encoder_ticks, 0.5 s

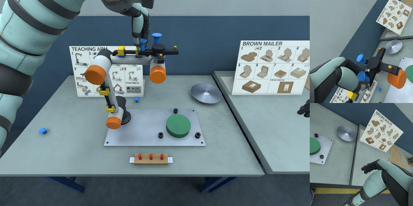R joints 43 134 -15 129 -88 90 -139, 337 -348 327, -28 19 -94, 78 -53 -34, 81, tips 13 -10 103, 18 89 104, 3 90 105. L joints 100 39 -36 97 112 -132 96, 525 37 415, 7 2 -100, -94 34 -6, 10, tips 13 -28 105, 17 -52 106, 3 -48 105. Torso joints 203. Base. Head 0 36. Camera 172 -1 555, 69 0 -72, 0 -100 0
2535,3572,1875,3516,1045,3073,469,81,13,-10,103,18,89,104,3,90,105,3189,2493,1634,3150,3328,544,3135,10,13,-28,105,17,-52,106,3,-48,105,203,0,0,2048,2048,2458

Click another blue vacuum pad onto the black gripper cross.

2535,3572,1874,3516,1045,3073,469,81,13,-10,103,18,89,104,3,90,105,3190,2491,1634,3148,3327,545,3134,22,12,-21,105,18,-59,106,3,-57,105,203,0,0,2048,2048,2457
